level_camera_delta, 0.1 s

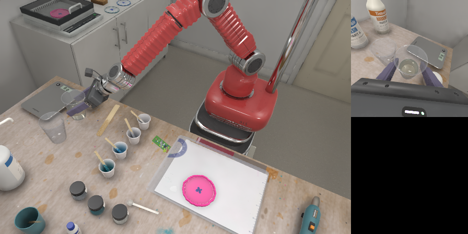R -363 742 735, -77 64 5, 6 0 100, 76. Camera 843, 5 73 68, 100 -7 0

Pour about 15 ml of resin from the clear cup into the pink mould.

R502453497500500500496
